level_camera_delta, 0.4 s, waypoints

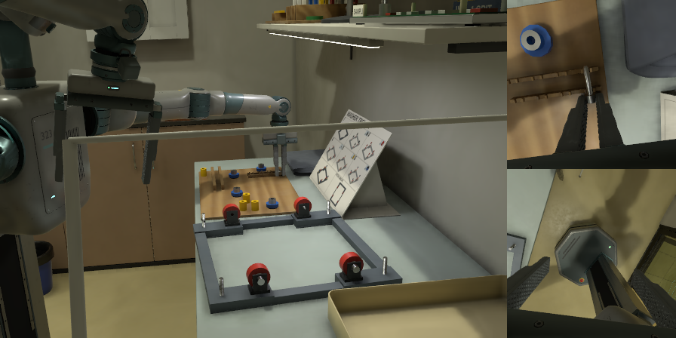R -256 239 779, -20 98 3, -91 -18 -36, 128. L 87 564 1801, 0 100 0, 99 0 12, 14. Base. Camera 594, -1 29 96, 100 3 0

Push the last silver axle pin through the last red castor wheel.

R500500500500499500500 L490440480499514500486 B499500500
